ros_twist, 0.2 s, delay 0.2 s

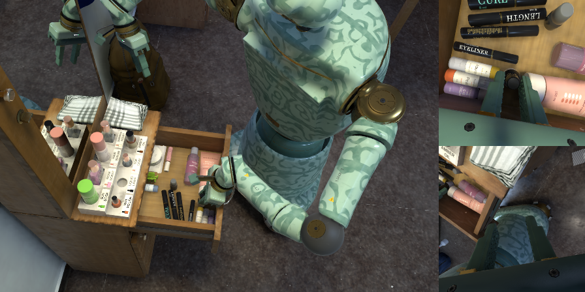R 408 -346 256, 1 41 -91, -7 -91 -41, 36. L 471 31 55, 25 -24 -94, -72 -69 -1, 20. Base. Camera 801 358 1133, -39 -35 -85, -75 65 8

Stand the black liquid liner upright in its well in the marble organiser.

right_twist: {linear: {x: 0.000, y: 0.000, z: 0.000}, angular: {x: 0.00, y: 0.00, z: 0.00}}
right_gripper: {position: 0.036}
left_twist: {linear: {x: 0.000, y: 0.000, z: 0.000}, angular: {x: 0.00, y: 0.01, z: -0.04}}
left_gripper: {position: 0.010}
cmd_vel: {linear: {x: 0.000, y: 0.000}, angular: {z: 0.00}}
